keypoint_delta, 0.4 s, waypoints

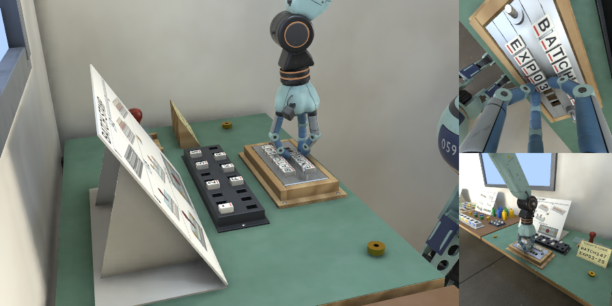R 128 436 1065, 7 100 2, -68 3 73, 17, tips 0 -9 147, 28 16 147, -7 4 146. Base. Camera 1307, -2 38 92, 100 5 0

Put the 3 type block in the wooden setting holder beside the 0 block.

R500501500505499495495500506t500497498i503502500m497503500
